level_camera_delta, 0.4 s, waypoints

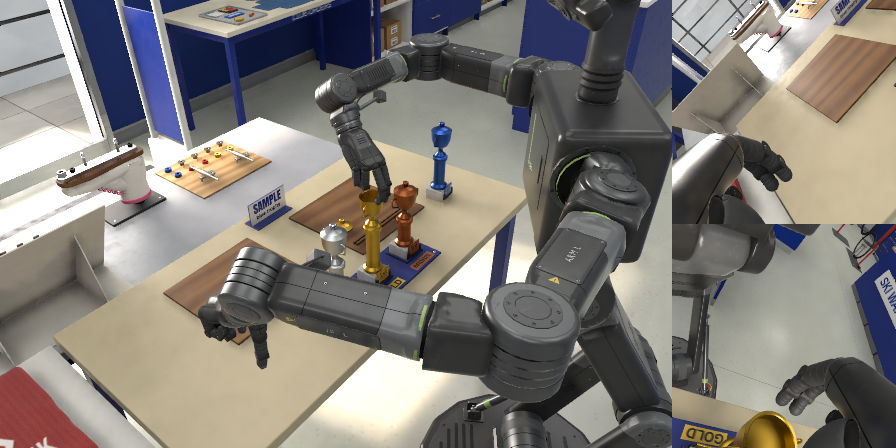R 39 665 1068, 0 100 0, 52 0 -86, 65, tips 15 6 124, 24 86 126, 6 86 125, -10 40 66, -21 39 60. L -168 630 594, 0 100 -1, 58 0 -82, 65, tips 15 -7 124, 24 -87 126, 6 -87 125, -10 -40 66, -21 -39 60. Base. Camera 926, -3 58 82, 100 6 0

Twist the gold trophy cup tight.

R500520500500433500481t500512500i500489500m500488500r500500500l500500500 L500501499500500500501t500500500i500499500m500500500r500500499l501500499 B500500500
